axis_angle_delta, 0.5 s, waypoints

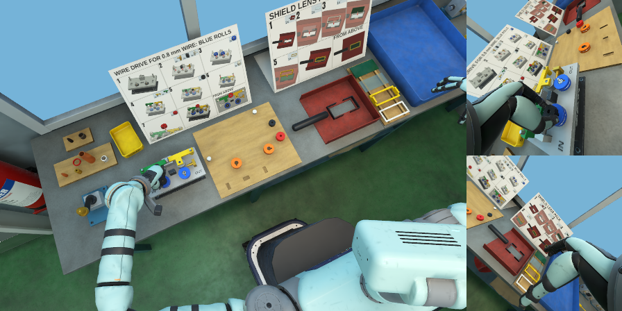R 320 -392 347, 0 0 -100, 100 0 0, 81, tips 13 -10 103, 18 89 104, 3 89 105. L 514 367 102, 0 0 -100, -74 67 0, 9, tips 17 -24 104, 13 -54 105, 5 -37 58. Base. Camera 243 240 966, 28 -13 -95, -42 -91 0

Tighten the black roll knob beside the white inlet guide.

right position: 0.1 0.1 0.0
left position: 0.4 -0.2 0.0; rotation: -0.01 -0.01 -1.00 42.2; gripper: 0.0; thumb: -0.3 -3.0 -1.4; index: 0.6 3.0 -1.5; middle: 0.0 0.0 -0.4
base: 0.0 0.0 0.0
